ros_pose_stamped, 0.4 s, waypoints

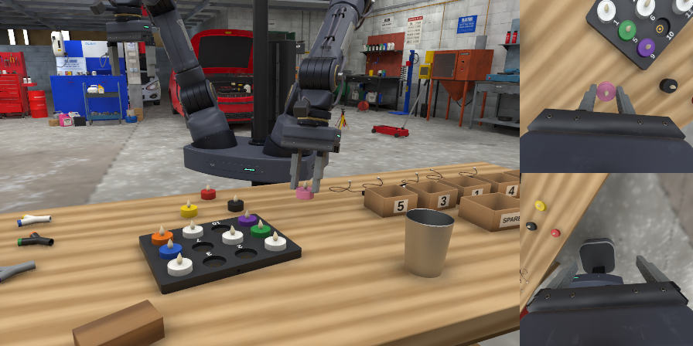R 422 -150 301, 0 0 -100, 0 -100 0, 110. L 491 350 81, 24 -1 -97, -6 -100 0, 36. Camera 1188 585 318, -87 -42 -28, -43 90 0
right_pose: {position: {x: 0.4223, y: -0.1503, z: 0.3013}, orientation: {x: 1.000, y: 0.000, z: -0.001, w: 0.000}}
right_gripper: {position: 0.1100}
left_pose: {position: {x: 0.4905, y: 0.3504, z: 0.0807}, orientation: {x: 0.992, y: -0.031, z: 0.120, w: 0.003}}
left_gripper: {position: 0.0356}

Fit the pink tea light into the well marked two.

right_pose: {position: {x: 0.4223, y: -0.1501, z: 0.3014}, orientation: {x: 1.000, y: 0.000, z: -0.001, w: 0.000}}
left_pose: {position: {x: 0.6504, y: 0.3259, z: 0.0799}, orientation: {x: 0.992, y: -0.006, z: 0.122, w: 0.002}}
left_gripper: {position: 0.0257}
